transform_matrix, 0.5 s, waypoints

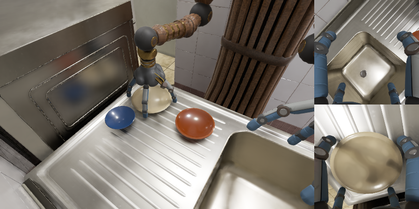R 518 -180 29, 0 0 -100, 55 -83 0, 195, tips 0 -110 179, 110 0 179, 0 110 179, -110 0 179. L 574 356 242, 50 -20 -84, 5 -96 26, 195, tips 0 110 179, 110 0 179, 0 -110 179, -110 0 179. Camera 890 276 593, -46 -51 -73, -72 70 -4
right matrix: 0.832 0.554 0.000 0.518 0.554 -0.832 -0.001 -0.180 -0.001 0.000 -1.000 0.029; gripper: 0.195; thumb: 0.000 -0.110 0.179; index: 0.110 0.000 0.179; middle: 0.000 0.110 0.179; ring: -0.110 0.000 0.179
left matrix: 0.866 0.045 0.497 0.574 0.168 -0.965 -0.204 0.356 0.470 0.260 -0.843 0.242; gripper: 0.195; thumb: 0.000 0.110 0.179; index: 0.110 0.000 0.179; middle: 0.000 -0.110 0.179; ring: -0.110 0.000 0.179

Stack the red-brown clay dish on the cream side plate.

right matrix: 0.823 0.553 0.130 0.517 0.549 -0.833 0.070 -0.172 0.147 0.014 -0.989 0.106; middle: 0.000 0.109 0.179
left matrix: 0.866 0.045 0.498 0.574 0.167 -0.965 -0.203 0.356 0.471 0.260 -0.843 0.242
